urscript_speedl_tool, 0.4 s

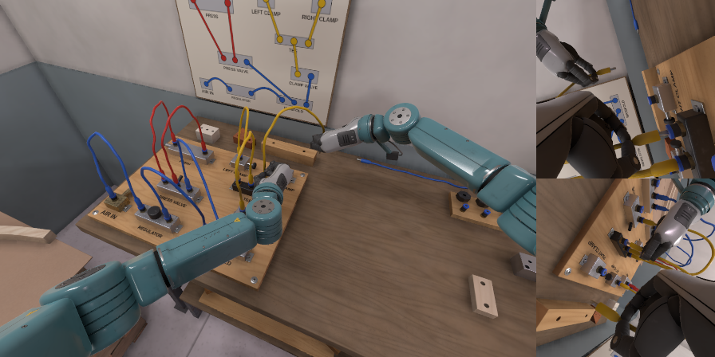R 143 425 572, -26 47 85, -91 17 -37, 0, tips 18 38 107, 19 52 108, 6 45 62. L -14 472 487, -48 41 77, -78 20 -60, 0, tips 18 -38 106, 19 -52 108, 6 -45 63. Base. Head -7 46. Camera 585, 0 72 70, 100 0 0

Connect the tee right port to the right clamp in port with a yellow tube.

speedl(in_tool([0.000, 0.000, 0.000, 0.00, 0.00, 0.00]), a=5) # right
rq_move(254) # right
set_thumb([0.000, 0.000, 0.000]) # right
set_index([0.000, 0.000, 0.000]) # right
set_middle([0.000, 0.000, 0.000]) # right
speedl(in_tool([0.018, 0.010, -0.003, 0.02, 0.01, -0.10]), a=5) # left
rq_move(255) # left
set_thumb([0.000, 0.000, 0.000]) # left
set_index([0.000, 0.000, 0.000]) # left
set_middle([0.000, 0.000, 0.000]) # left
set_base([0.000, 0.000, 0.000])
set_head([0.00, 0.00])
